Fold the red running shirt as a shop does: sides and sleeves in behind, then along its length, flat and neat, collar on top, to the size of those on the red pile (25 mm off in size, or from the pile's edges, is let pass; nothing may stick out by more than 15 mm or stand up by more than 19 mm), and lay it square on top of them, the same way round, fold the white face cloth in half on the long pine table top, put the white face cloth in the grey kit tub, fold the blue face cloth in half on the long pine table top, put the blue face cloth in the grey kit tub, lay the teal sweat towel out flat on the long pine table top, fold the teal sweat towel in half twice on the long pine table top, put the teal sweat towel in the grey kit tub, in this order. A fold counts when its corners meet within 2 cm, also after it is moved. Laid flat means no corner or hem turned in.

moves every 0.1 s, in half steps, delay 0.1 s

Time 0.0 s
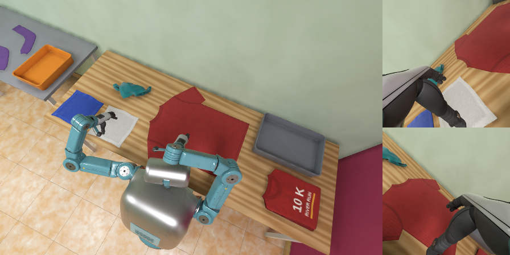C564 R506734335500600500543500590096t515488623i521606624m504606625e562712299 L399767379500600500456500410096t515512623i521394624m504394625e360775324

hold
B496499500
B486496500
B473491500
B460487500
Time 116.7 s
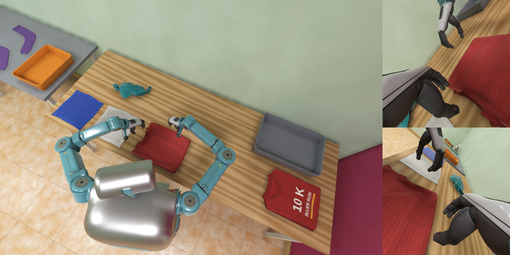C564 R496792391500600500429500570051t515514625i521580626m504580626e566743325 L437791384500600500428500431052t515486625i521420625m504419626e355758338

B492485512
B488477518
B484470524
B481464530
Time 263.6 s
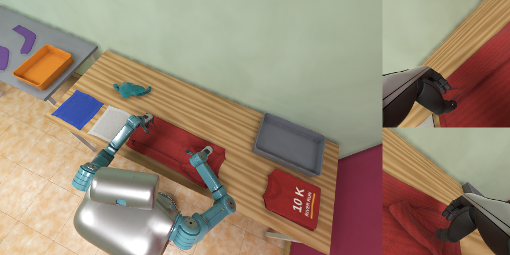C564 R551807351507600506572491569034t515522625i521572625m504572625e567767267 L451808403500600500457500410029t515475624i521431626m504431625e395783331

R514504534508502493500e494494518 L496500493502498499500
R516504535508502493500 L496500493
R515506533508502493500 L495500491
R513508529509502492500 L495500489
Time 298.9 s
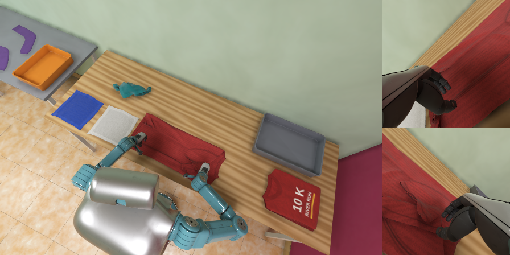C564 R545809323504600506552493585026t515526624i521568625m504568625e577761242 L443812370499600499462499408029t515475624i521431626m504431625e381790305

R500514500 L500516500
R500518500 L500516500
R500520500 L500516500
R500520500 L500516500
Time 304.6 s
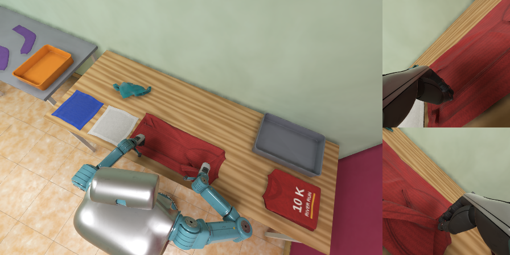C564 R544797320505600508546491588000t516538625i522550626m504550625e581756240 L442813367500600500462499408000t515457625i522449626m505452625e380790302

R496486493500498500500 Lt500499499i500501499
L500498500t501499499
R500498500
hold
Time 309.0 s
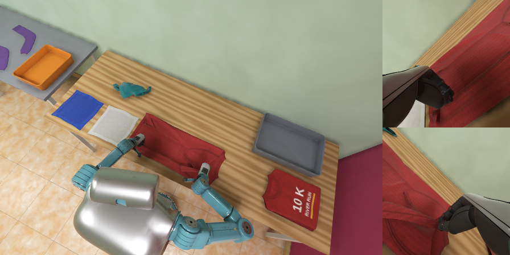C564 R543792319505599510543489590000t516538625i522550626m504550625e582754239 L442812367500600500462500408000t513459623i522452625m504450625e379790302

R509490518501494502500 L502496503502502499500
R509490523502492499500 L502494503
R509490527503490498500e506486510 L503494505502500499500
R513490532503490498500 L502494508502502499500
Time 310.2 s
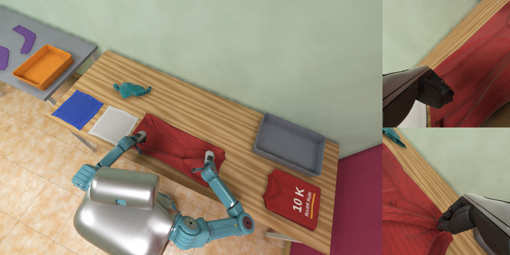C564 R550792338504599515525484596000t515538625i522550626m504549625e582752246 L444811373502600504459504409000t513459623i522452625m504450625e381790305

R511534538503490498500 L508504516
R509534534504492500500 L507506515i501497501
R510534529504492500500 L507508512502502499500
R509534527504492500500 L507510512i501497500
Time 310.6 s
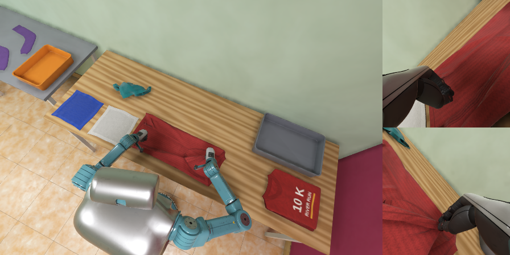C564 R553800347503598517518482597000t515538625i522550626m504549625e581755249 L446812376502600504458505409000t513459623i522451625m504450625e382790308

R510536524502494499500 L507512512504502500500
R508538521502494499500 L506514513
R506536517503494501500 L505514511503500498500
R505532516503496501500 L503512510
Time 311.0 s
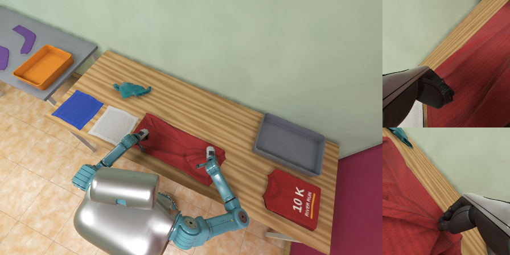C564 R555808352503598519513481597000t515538625i522550626m504549625e579758251 L447815379503600507457507410000t513459623i522452625m504450625e383790308

R503524512503496501500 L501510506
R502520508 L503508505502502499500
R502514503502498499500 L502506503
R501508502 L501504502
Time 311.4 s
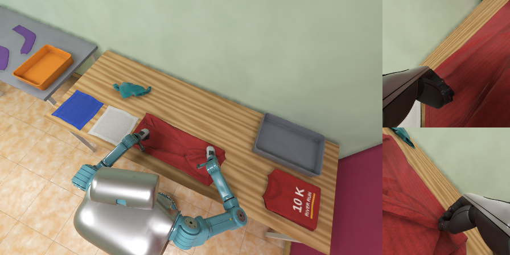C564 R555813354502598520510479597000t515538625i522550626m504549625e577760252 L448817380504600508457509410000t513459623i522452625m504450625e383790308

R501504502
hold
hold
hold
hold
Li500498500
hold
hold
hold
hold
hold
hold
hold
Li501497500
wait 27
Li500497500
Lt501497499
hold
hold
hold
hold
Lt500497499
hold
hold
hold
hold
hold
hold
hold
hold
L498498501t500498499i501496501
L498496501t500501499i502491502m500497500
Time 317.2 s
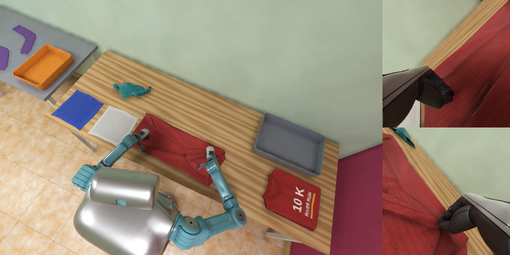C564 R555813354502598521510479597000t515538625i522550626m504549625e577760253 L448817380504600508457509410000t513459623i522452625m504450625e383790308

R498500501 L497492499t500509500i502487502m500490501
R499500503 L496490500498498501500t500516501i502482501m500485501
R499500503 L491486501t500515501i501483500m500488500
R500502504e501494506 L488482500498498501500t501509501i499491499m500492500
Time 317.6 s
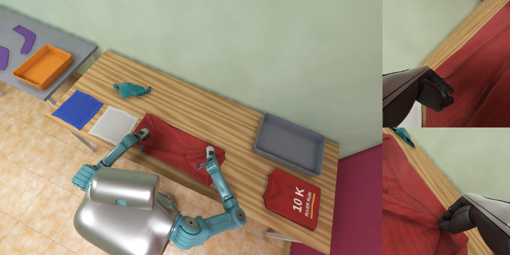C564 R555813354502598521510479597000t515538625i522550626m504549625e577761253 L448816380504600508457509410004t513464623i523445627m504444625e383790308

R499502505 L485482498498498501500t501503500i498495499
R499500505 L482482497497498502500t501500500
R499500505 L477484497497498502500t501499500i499500499
R501500506 L476486498498498501500
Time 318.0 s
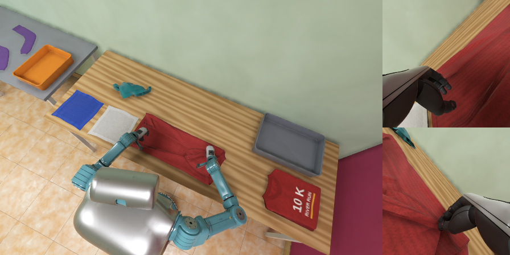C564 R555814355502598521510479597000t515538625i522550626m504549625e577760254 L445812380503600506458507409027t514475624i522432626m504434625e382789309

R499502505 L469494495497498502500
R499502505 L465498496497498502500
R499500505 L456500494497498502500t501499501i499501500
R499500505 L451502492497498502500
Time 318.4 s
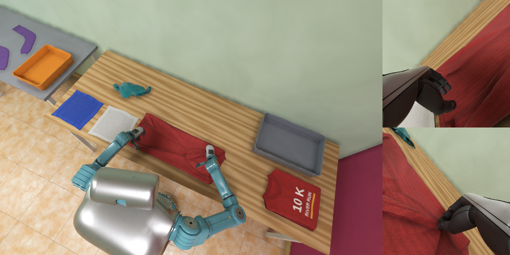C564 R555814357502598521510479597000t515538625i522550626m504549625e576760255 L439810379502600504460505409026t514474624i522433625m504434625e377787309

R499502505 L450502491496498500500
R499502505 L454502493496498500500
R500500507 L466502495497498502500
R500500507 L480502498
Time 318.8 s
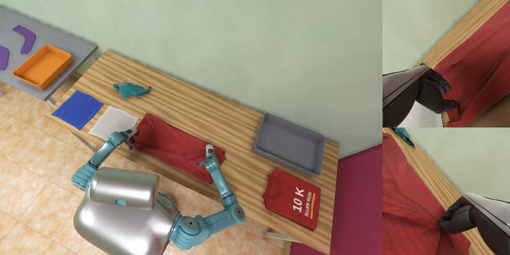C564 R554814358502598521510479597000t515538625i522550626m504549625e576761256 L428810378501600501461501408025t515474625i521434625m504434625e370785305

R499500505 L490506499498500501500
R499500505 L497512499
R499500505 L500518500
R499502505 L500524500
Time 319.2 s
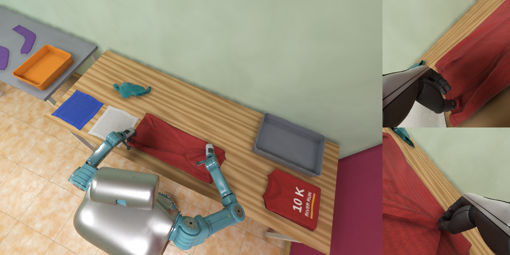C564 R554814359502598521510479597000t515538625i522550626m504549625e575761257 L425812377500600500461500408025t515474625i521434625m504434625e368784304

R499502505 L500526500
R500500504 L502524499
R500500504 L500520500
L500516500
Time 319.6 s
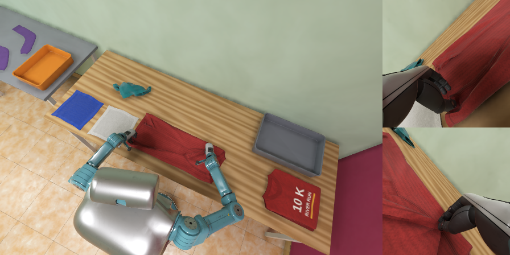C564 R554814360502598521510479597000t515538625i522550626m504549625e575761258 L425816377500600500461500408025t515474625i521434625m504434625e369784302

L500510500
L500506500
hold
hold
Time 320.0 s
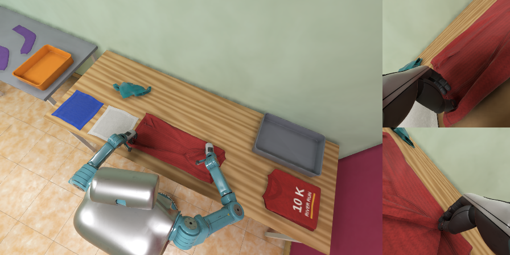C564 R554814361502598521510479597000t515538625i522550626m504549625e575761259 L425819377500600500461500408025t515474625i521434625m504434625e369785301

hold
Lt500500499
Lt500496500i500502500m500503500
Lt500494500i500505500m500505500
L499500498t500495500i500505500m500505500
L498500497t500495500i500505500m500506500
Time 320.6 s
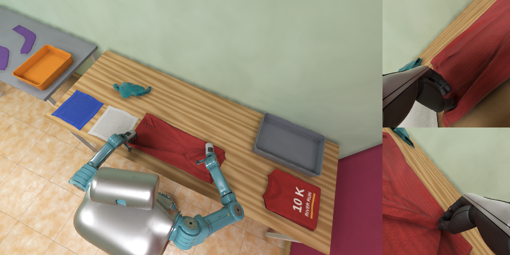C564 R554814361502598521510479597000t515538625i522550626m504549625e575761259 L425819377500600500461500408017t515469625i521437626m504437626e369785301

L498500497t500495500i500505500m500506500
L498500497t500495500i500506500m500506500
Lt500495500i500506500m500506500
L498500497t500494500i500506500m500506500
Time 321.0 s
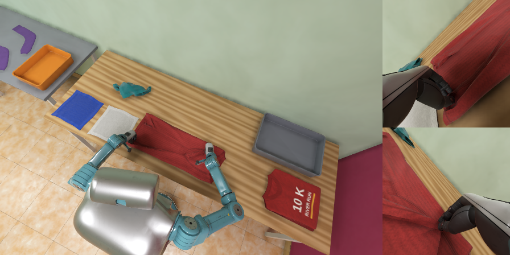C564 R554814361502598521510479597000t515538625i522550626m504549625e575761259 L425819376500600500461500408007t515465625i521442626m504443626e368785300

Lt500494499i500506499m500506499
Lt500493500i500507499m500507499
Lt500495500i500507499m500507499
Lt500492498i500505498m501504498
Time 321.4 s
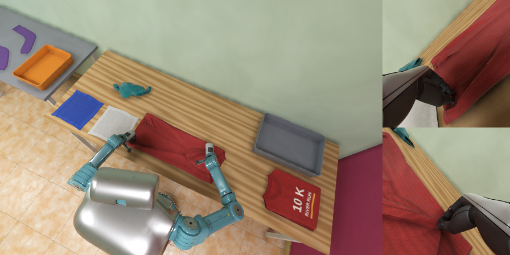C564 R554814361502598521510479597000t515538625i522550626m504549625e575761259 L424819376500600500461500408001t515463626i521447626m503448627e368784300

Lt501479492i499513495m501508495
Lt503469487i498519492m501511494
Lt503465484i497522490m501513493
hold
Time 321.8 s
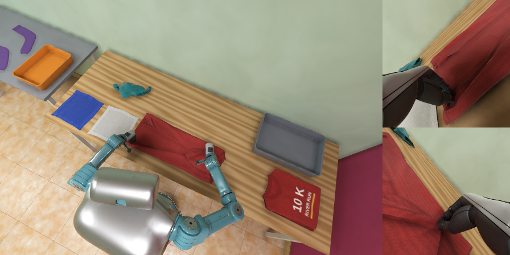C564 R554814361502598521510479597000t515538625i522550626m504549625e575761259 L424819376500600500461500408000t515462626i521448626m503450626e368784300

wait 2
L501500502
L502496503
L504492507502500499500
L506488510
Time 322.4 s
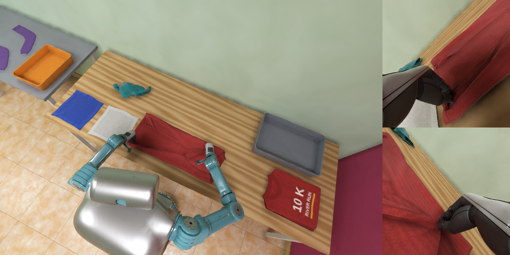C564 R554814361502598521510479597000t515538625i522550626m504549625e575761259 L425819376500600500461500408000t513461625i522450626m502450626e368785300

L507486515502502499500
L507486515502502499500
L506486513503502498500
L507488512
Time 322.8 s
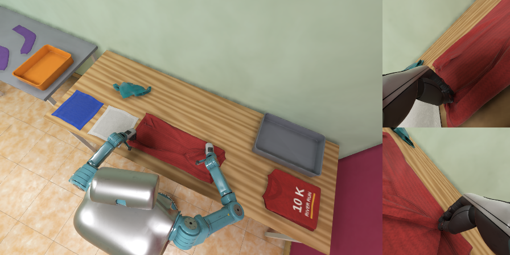C564 R554814361502598521510479597000t515538625i522550626m504549625e575761259 L426816379501600501461502408000t513461625i521450625m502450626e369785303

L506490510
L504494507
hold
hold
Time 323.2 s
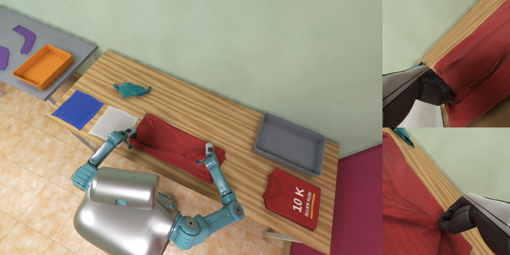C564 R554814361502598521510479597000t515538625i522550626m504549625e575761259 L427814381502600502460503408000t513461625i521450625m502450626e370785305

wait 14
L499498503
L499496505503500501500
R500502500 L499496510
L500496512502502499500
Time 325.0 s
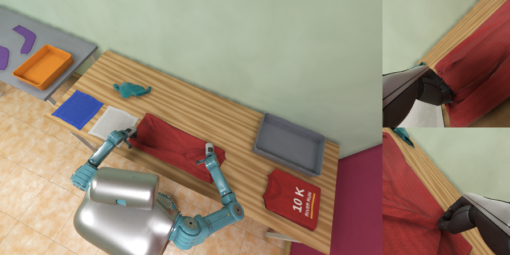C564 R554814361502598521510479597000t515538625i522550626m504549625e575761259 L427813382501600503460503408000t513461625i521450625m502450626e370784306

R499502498 L501496513
R499502498 L500496516
R501502497 L502498515502502499500
R501502497 L502500515
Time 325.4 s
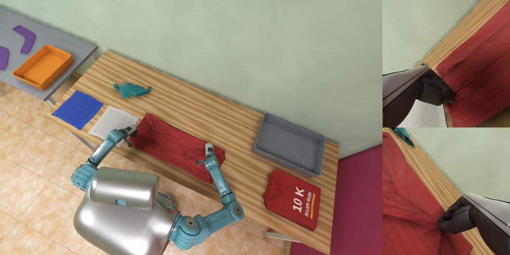C564 R554815360502598521510479597000t515538625i522550626m504549625e574761258 L427813384502600504459504409000t513461625i521450625m502450626e370784308

R501502497 L502502515502502499500
R499504498 L502504515502502499500
L501508513504502500500
R499502498 L502510511
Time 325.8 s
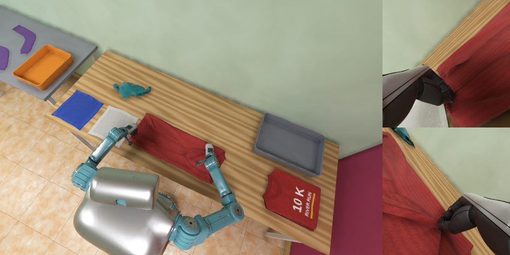C564 R554815360502598521510479597000t515538625i522550626m504549625e574761258 L428813388503600505458506409000t513461625i521450625m502450626e371784310

R501502497 L502512511503500498500
L503512510
L501510506502502499500
L500506504
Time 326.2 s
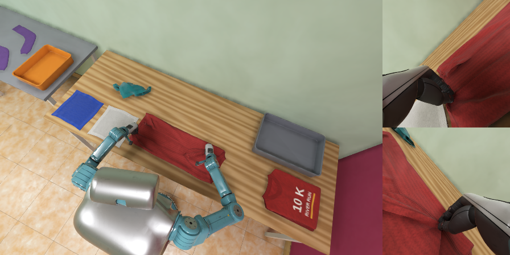C564 R554816359502598521510479597000t515538625i522550626m504549625e574762258 L428815390504600507458508410000t513461625i521450625m502450626e371784310

hold
L500502500
hold
hold
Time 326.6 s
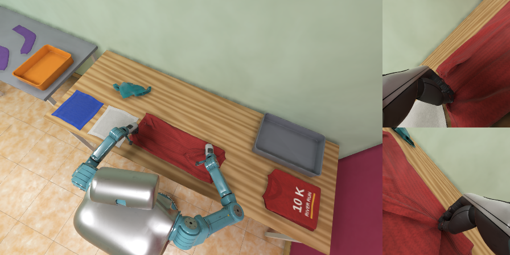C564 R554816359502598521510479597000t515538625i522550626m504549625e574762258 L428816391504600508457509410000t513461625i521450625m502450626e371784310

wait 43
R499502498 L501500497
R500502496 L500502496
R500502496 L498504492
R499502494 L495504491
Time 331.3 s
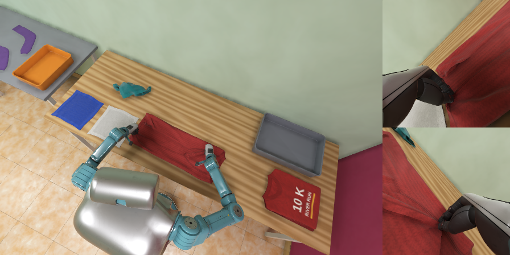C564 R554816359502598521510479597000t515538625i522550626m504549625e574762257 L428816390504600508457509410000t513461625i521450625m502450626e371784309

R499502494 L495506491
R499502494 L497506490
L498504492
R498500497 L497502495
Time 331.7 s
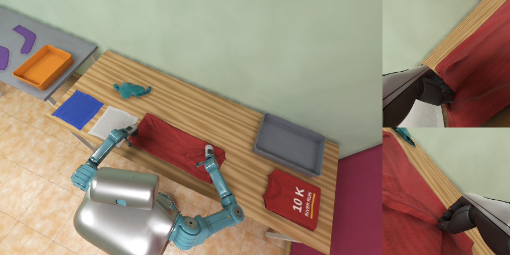C564 R554816358502598521510479597000t515538625i522550626m504549625e575762256 L427818388504600508457509410000t513461625i521450625m502450626e370784307

L499502498
hold
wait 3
Rt502526489i497486493m500497497 Lt504474489i498513494m503507496
Rt501506496i499504500m500509500 Lt503493496i499496500m501496499
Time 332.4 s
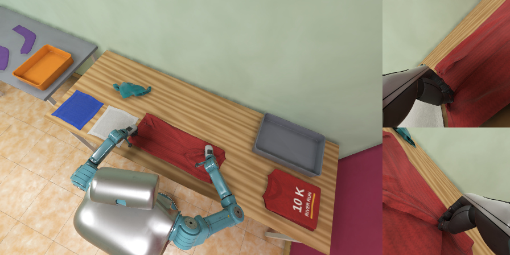C564 R553816357502598521510479597000t515538625i522550626m504549625e575762256 L427818388504600508457509410000t513461625i521450625m502450626e370784306

Rt499488499i498517500m500519501 Lt502510499i500486500m501486499
Rt500483500i497518501 Lt502514500i500483500m501487500
Rt500483501i498517500m500513501 Lt501516500i500484499m502486499
Rt500492500i499508499m500505500 Lt500508500i500493500m501493500
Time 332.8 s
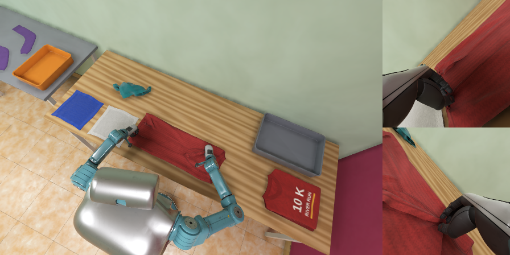C564 R553816357502598521510479597018t515531624i522563626m504565625e575762256 L427818388504600508457509410013t515467624i521439625m503439625e370784307

Rt500498500 Lt500502500i500499500m500498500
hold
Ri500499500 Lt500499500
hold
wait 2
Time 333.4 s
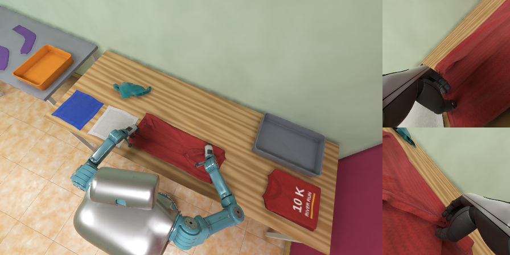C564 R553816357502598521510479597031t515523624i521570625m504570625e575762256 L427818388504600508457509410026t515474624i521432625m504433625e370784306

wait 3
L500498500
R500498500
L500498500
R500496500500496500500 L500498500500502500500
R500496500497494499500 L500496500500504500500
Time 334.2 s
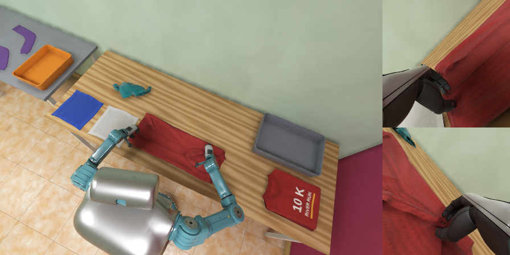C564 R553816357502598521510479597031t515523624i521569625m504570625e575762256 L427818388504600508457509410026t515474624i521432625m504433625e370784307

R497490499496490500500 L501490502498506501500
R495484499493486500500 L502484503498510501500
R490476499493482500500 L504478507498512501500
R487470498493482500500 L505472509498512501500
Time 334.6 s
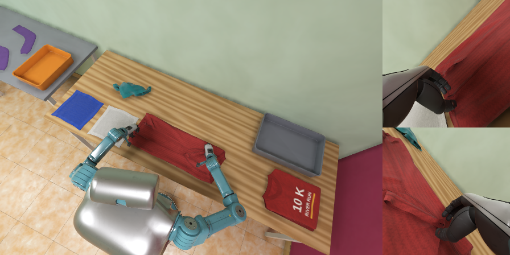C564 R553814357501598518503482598031t515523624i521569625m504570625e577759257 L427816388504600507453508412026t515474624i521432625m504433625e369783309

R485466498493482500500 L505468509498512501500
R485464498493484500500 L505466509498510501500
R485468498494486501500 L505470509498508501500
R486474497496490500500 L506474506498508501500
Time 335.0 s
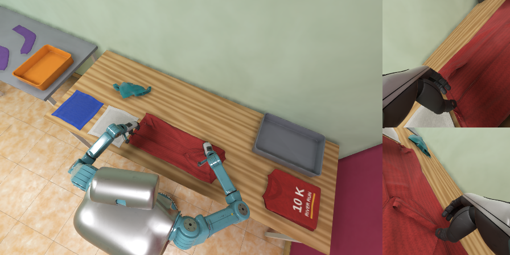C564 R549806357499599513489487599031t515523624i521569625m504570625e579753259 L428808390503600505445506417026t515474624i521432625m504433625e367780314

R492480498497492499500 L503482505498506501500
R496486500 L502488503
R498494501498498501500 L501494502
hold
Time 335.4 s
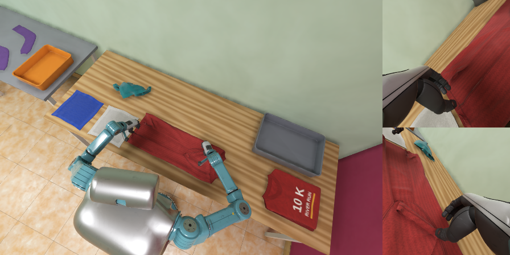C564 R548803356499599511484489598031t515523624i521569625m504570625e580750260 L429805391503600504442505419026t515474624i521432625m504433625e367778318

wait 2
R497500499500498500500t500496500i500505501m500505500
Rt500490500i500511501m500510500
R498500497502494499500t500485500i500515500m500515500
R498500497502490499500t500483500i500517500m500517500
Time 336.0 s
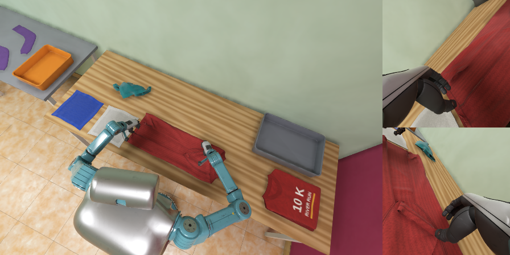C564 R547803356498599510483490598040t515520625i521575626m504575625e580750261 L429805391503600504442505419026t515474624i521432625m504433625e367778318

R497500495502486499500t500482500i500517500m500517500
R496500493502484499500
R495500491502482496500
R495500491502478496500
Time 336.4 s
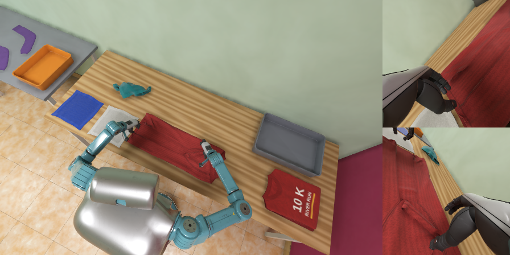C564 R546803355498599511474488596081t515499625i521595626m504595626e581749260 L429805391503600504442505419026t515474624i521432625m504433625e367778318

R492500491502474496500e507482500
R492500491502470496500
R493500488504468495500
R492502486504464495500
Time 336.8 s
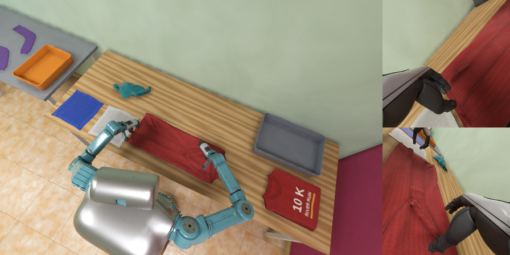C564 R545803353499599513456488589085t515497625i521596626m504596625e582746260 L429805391503600504442505419026t515474624i521432625m504433625e367778318

R492502486504462495500
R491502489504462495500
R492502491504464495500
R492502491504464495500
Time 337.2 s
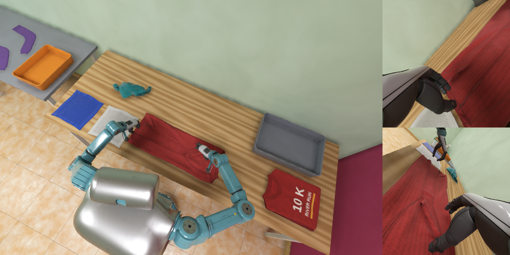C564 R543803351499599516434487574085t515497625i521596626m504596625e582745260 L429805391503600504442505419026t515474624i521432625m504433625e367778318

R494502490504462495500
R492502491504462495500
R492502491504462495500
R495502491503462493500
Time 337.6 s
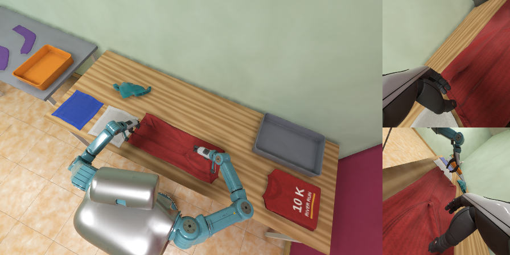C564 R542803349497598519416488553085t515497625i521596626m504596625e581747261 L429805391503600504442505419026t515474624i521432625m504433625e367778318

R495504491503462493500
R496504493504464495500
R497504495504464495500
R497504495504464495500
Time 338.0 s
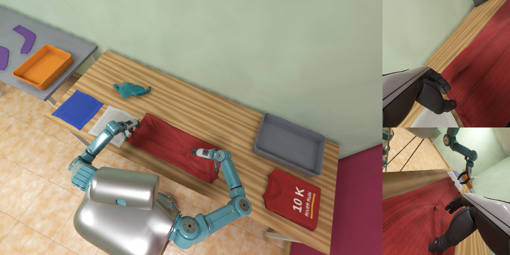C564 R540804347496598520405490528085t515497625i521596626m504596625e580748265 L429805391503600504442505419026t515474624i521432625m504433625e367778318

R495504496503462493500e491494527
R496504498503462493500
R497504499504464495500
R498506497504464495500
